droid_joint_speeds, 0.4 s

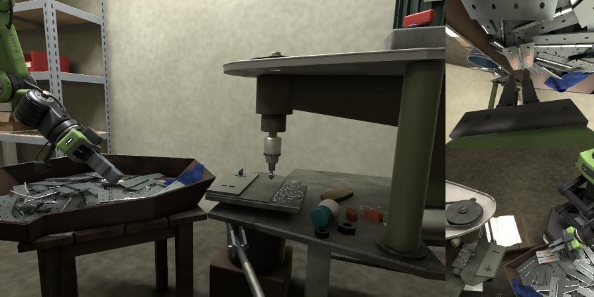R joints -55 89 -1 88 47 -3 63, 429 188 486, 66 -36 -66, 24 93 -26, 15. Torso joints 19. Camera 403 -458 654, 40 90 -17, 91 -41 1

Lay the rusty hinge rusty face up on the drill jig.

[-0.01, 0.04, -0.01, -0.06, 0.02, 0.02, 0.00, 0.84, 0.000]
